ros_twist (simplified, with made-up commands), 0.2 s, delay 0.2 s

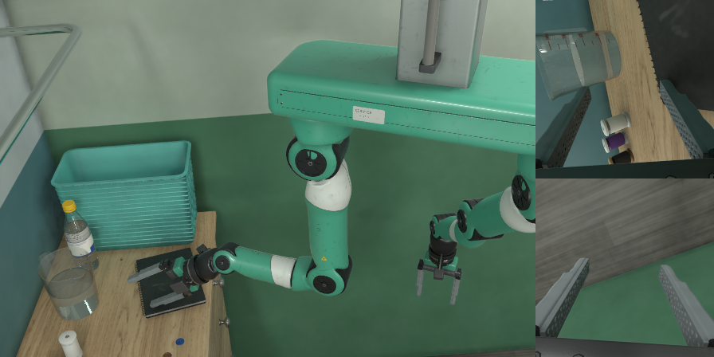R 335 -12 672, 0 0 -100, 0 100 0, 80. L -93 619 864, -30 84 -45, 15 -43 -89, 79. Base. Camera -865 -127 1858, 74 37 -56, 41 -91 -6

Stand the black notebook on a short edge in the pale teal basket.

right_twist: {linear: {x: 0.000, y: 0.000, z: 0.000}, angular: {x: 0.00, y: 0.00, z: 0.00}}
right_gripper: {position: 0.080}
left_twist: {linear: {x: 0.007, y: -0.013, z: 0.014}, angular: {x: -0.02, y: -0.01, z: 0.13}}
left_gripper: {position: 0.080}
cmd_vel: {linear: {x: 0.000, y: 0.000}, angular: {z: 0.00}}
